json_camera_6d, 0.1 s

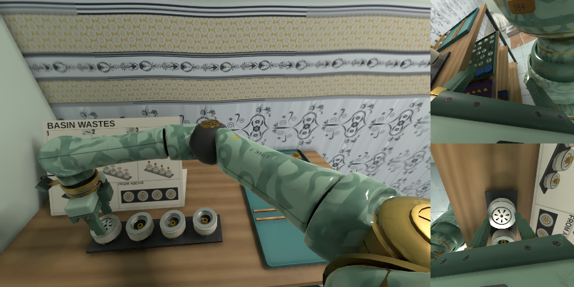R -295 201 465, 1 84 54, -25 -52 82, 52. L -141 434 292, 84 21 50, -6 95 -31, 110. Base. Head -43 33. Camera 504, 0 -84 -54
{"right": {"position": [-0.295, 0.201, 0.465], "rotation": [-0.967, 0.140, -0.212, -0.254, -0.517, 0.818], "gripper": 0.052}, "left": {"position": [-0.141, 0.434, 0.292], "rotation": [0.542, -0.228, -0.809, -0.058, 0.950, -0.307], "gripper": 0.110}, "base": [0.000, 0.000, 0.000], "head": [-0.749, 0.575]}

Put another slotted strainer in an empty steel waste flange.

{"right": {"position": [-0.268, 0.182, 0.467], "rotation": [-0.969, 0.136, -0.204, -0.245, -0.518, 0.820], "gripper": 0.052}, "left": {"position": [-0.141, 0.433, 0.292], "rotation": [0.543, -0.228, -0.808, -0.059, 0.950, -0.307], "gripper": 0.110}, "base": [0.000, 0.000, 0.000], "head": [-0.749, 0.576]}
